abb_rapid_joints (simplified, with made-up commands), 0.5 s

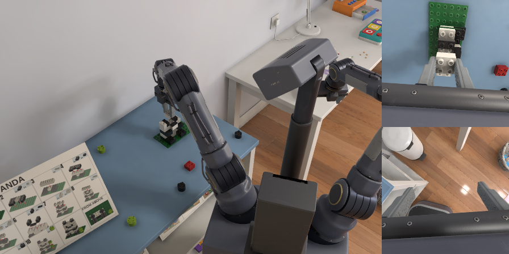R joints -11 21 16 96 -32 53 20, 509 -82 219, 36 13 -92, 33 -95 -1, 110. L joints 41 15 3 88 -18 66 -59, 367 519 138, 0 0 -100, -45 -89 0, 30. Torso joints 412. Base. Camera -766 27 1193, 69 24 -68, 30 -95 -3
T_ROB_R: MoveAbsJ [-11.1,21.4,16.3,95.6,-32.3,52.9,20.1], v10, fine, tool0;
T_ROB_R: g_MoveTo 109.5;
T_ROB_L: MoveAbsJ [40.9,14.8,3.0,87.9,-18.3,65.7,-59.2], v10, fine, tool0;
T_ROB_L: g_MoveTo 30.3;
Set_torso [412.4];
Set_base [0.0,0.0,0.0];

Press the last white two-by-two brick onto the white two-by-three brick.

T_ROB_L: MoveAbsJ [41.2,15.5,2.9,88.2,-18.2,64.6,-59.3], v10, fine, tool0;
T_ROB_L: g_MoveTo 0.0;
